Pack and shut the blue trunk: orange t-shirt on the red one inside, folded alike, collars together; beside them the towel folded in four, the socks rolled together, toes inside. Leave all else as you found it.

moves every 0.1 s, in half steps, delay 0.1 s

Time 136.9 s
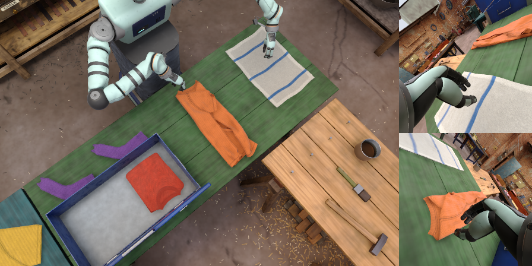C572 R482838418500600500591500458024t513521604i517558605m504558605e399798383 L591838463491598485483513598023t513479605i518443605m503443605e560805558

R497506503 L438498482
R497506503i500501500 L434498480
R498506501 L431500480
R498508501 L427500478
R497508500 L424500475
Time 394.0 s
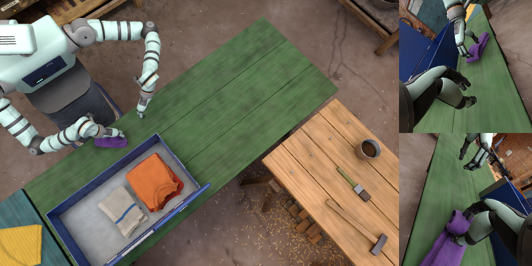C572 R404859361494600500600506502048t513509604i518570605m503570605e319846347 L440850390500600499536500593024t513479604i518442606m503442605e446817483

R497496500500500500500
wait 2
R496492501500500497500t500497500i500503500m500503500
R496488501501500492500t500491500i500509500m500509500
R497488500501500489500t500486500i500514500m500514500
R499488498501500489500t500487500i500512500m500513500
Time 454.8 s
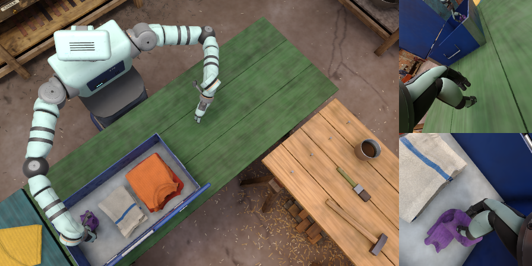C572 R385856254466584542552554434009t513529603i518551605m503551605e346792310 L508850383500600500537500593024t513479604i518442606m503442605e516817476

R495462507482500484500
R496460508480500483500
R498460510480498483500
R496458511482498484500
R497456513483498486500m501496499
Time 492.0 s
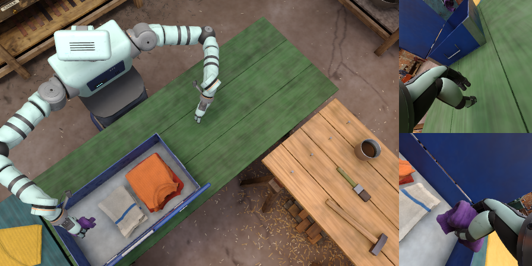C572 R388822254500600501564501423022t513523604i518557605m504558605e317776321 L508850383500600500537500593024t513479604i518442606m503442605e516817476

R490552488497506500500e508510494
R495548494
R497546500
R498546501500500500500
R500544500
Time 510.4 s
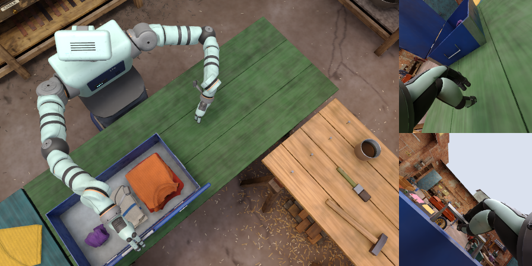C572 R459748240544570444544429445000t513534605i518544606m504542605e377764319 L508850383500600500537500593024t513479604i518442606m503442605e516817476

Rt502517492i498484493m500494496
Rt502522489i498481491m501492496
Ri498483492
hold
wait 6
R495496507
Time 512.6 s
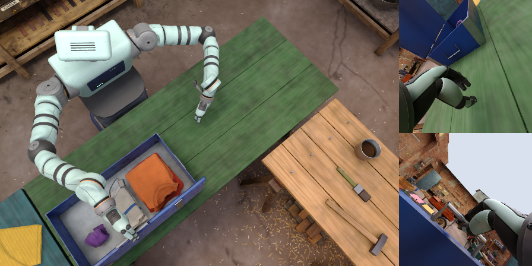C572 R455748246544570444544429445000t514536603i517542605m506537603e365763317 L508850383500600500537500593024t513479604i518442606m503442605e516817476

R470498536e462502495
R470498536500498500500
R468500537
R467502538499500498500
R468502540
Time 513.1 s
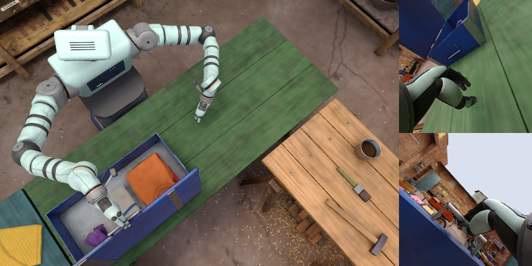C572 R447748255545569443543428446000t514536603i517542605m506537603e352763316 L508850383500600500537500593024t513479604i518442606m503442605e516817476

R468504540
R467506541500500500500t501520491
R467506541
R467506538499498498500
R468508537t501520490
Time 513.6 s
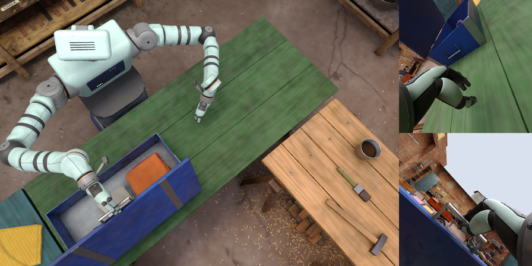C572 R439751266546568442542426447000t513535604i517542605m506537603e340764317 L508850383500600500537500593024t513479604i518442606m503442605e516817476

R470510536t501521490
R471510534500500500500
R471510534
R473510530500500500500
R475508529e475498511
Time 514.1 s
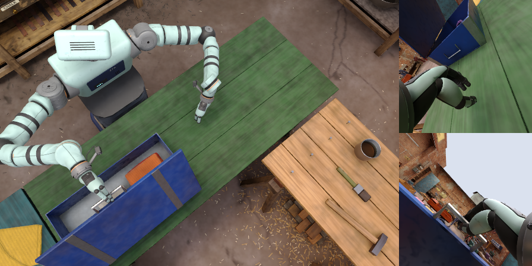C572 R431755275547567442541425448000t513535604i517541605m506537603e330765319 L508850383500600500537500593024t513479604i518442606m503442605e516817476

R478508526e478496511
R478508524500500500500
R481506521
R484504518
R489500512
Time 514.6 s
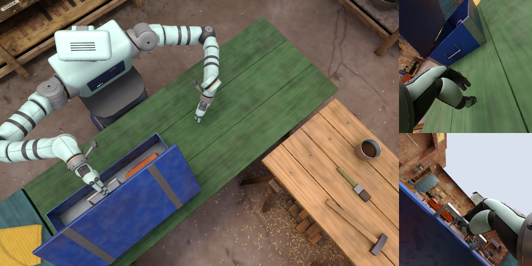C572 R426758281547566441541425448000t513535604i517541605m506537603e323766322 L508850383500600500537500593024t513479604i518442606m503442605e516817476

Rt500521490
R495494504
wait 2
R497494503499500498500
R499494498 B498500500
R500494497 B497500500
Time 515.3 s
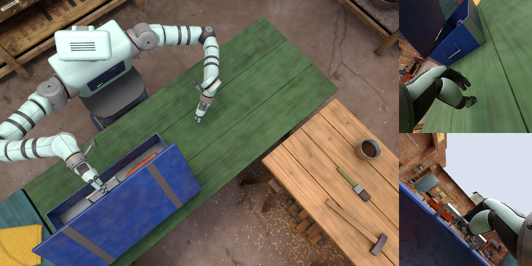C572 R425759282547566441541425448000t513535604i517541605m506537603e322766322 L508850383500600500537500593024t513479604i518442606m503442605e516817476

R500494497 B495500500
R503494495 B494500500
R504494492 B493500500
R505494491 B492500500
R507494489 B491500500
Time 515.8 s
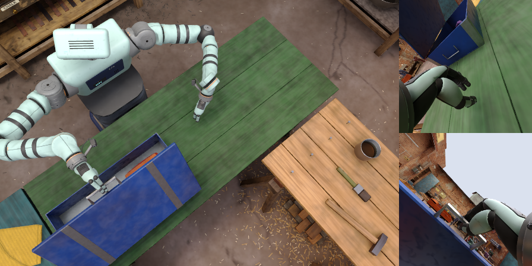C572 R425759282547566441541425448000t513535604i517541605m506537603e322766323 L506850385500600500537500593024t513479604i518442606m503442605e514817478

R510494487 B490500500
R510494484 B489500500
R510494484 B488500500
R511494483 B487500500
R513494481 B486500500
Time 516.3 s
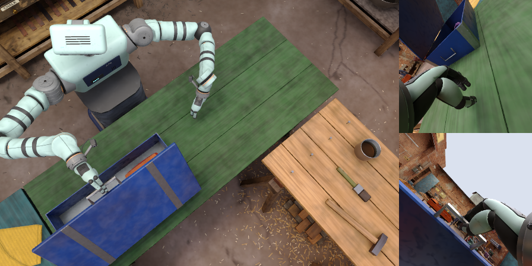C572 R425759282547566441541425448000t513535604i517541605m505537603e322766326 L503850390500600500537500593024t513479604i518442606m503442605e511817483

R513494481 B485500500
R515494480 B485500500
R515494480 B485500500
R515494480 B484500500
R516494479t499520490 B484500500
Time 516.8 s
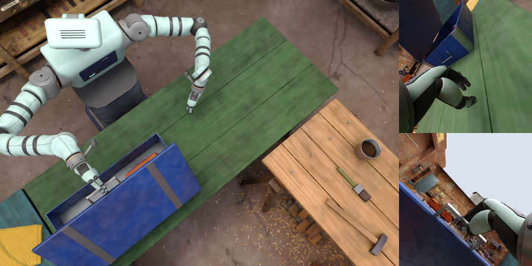C572 R425759282547566441541425448000t513535604i517541605m505536603e323767330 L498850396500600500537500593024t513479604i518442606m503442605e506817489

R515494477 B484500500
R515494477 B483500500
R516494479e527498495 B483500500
R516494479e529494497 B484500500
R516494479e530498496 B484500500
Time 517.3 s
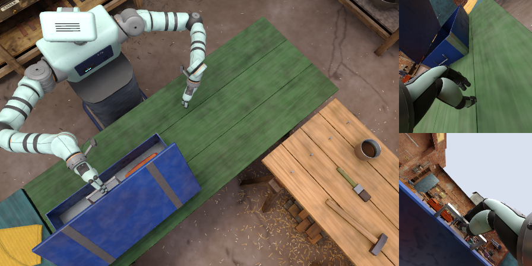C572 R425759283547566441541425448000t513535603i517541605m505536603e324768336 L492850404500600500537500593024t513479604i518442606m503442605e500817497

R515494477e529506494 B484500500
R515494480e527506495 B484500500
R513494481 B485500500
R511494483 B486500500
R511494483 B486500500
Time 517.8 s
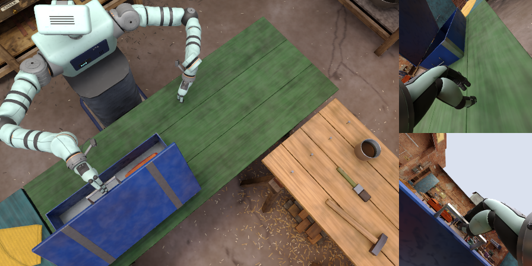C572 R425759283547566441541425448000t513535603i517541605m505536603e326768342 L487850411500600500537500593024t513479604i518442606m503442605e494817504

R511492483 B487500500
R510492487t499521490 B488500500
R510494487 B489500500
R507492489 B490500500
R505492491 B491500500
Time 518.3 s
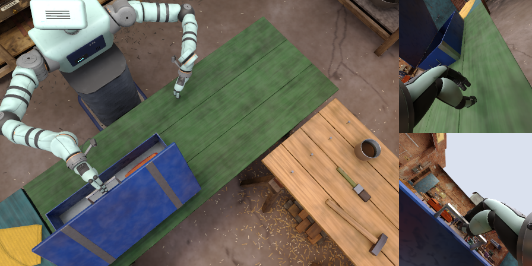C572 R425759283547566441541425448000t513535604i517541605m505536603e328768347 L482850416500600500537500593024t513479604i518442606m503442605e490817509

R505494491 B492500500
R503492495 B493500500
R502492496 B494500500
R500494497 B495500500
R497492500 B497500500
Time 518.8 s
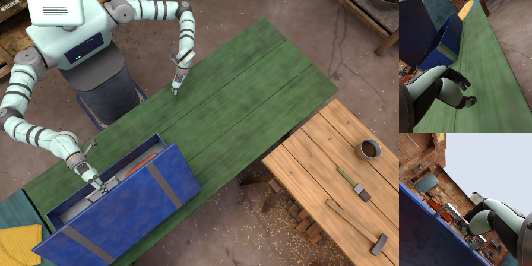C572 R425759283547566441541425448000t513535604i517541605m505536603e329769350 L480850419500600500537500593024t513479604i518442606m503442605e487817513

R497492503 B498500500
hold
hold
hold
R489498512
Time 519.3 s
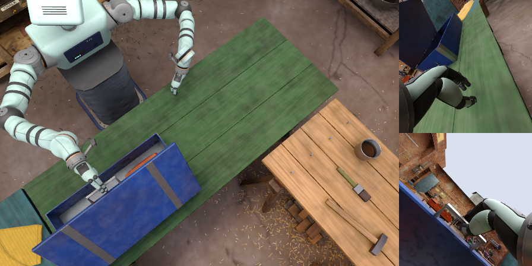C572 R425759283547566441541425449000t513535604i517541605m505536603e329769351 L479850420500600500537500593024t513479604i518442606m503442605e487817513

R483502517
R478504521499498498500
R478508524
R475510526
R475512529500500500500
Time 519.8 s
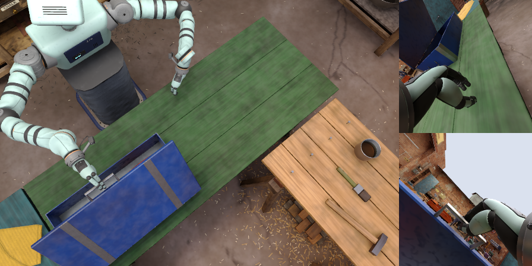C572 R422762286548565441540424449000t513535604i517541605m505536603e324770350 L479850420500600500537500593024t513479604i518442606m503442605e487817514

R475514529
R473516530
R472520532499500498500
R472522532
R472524532
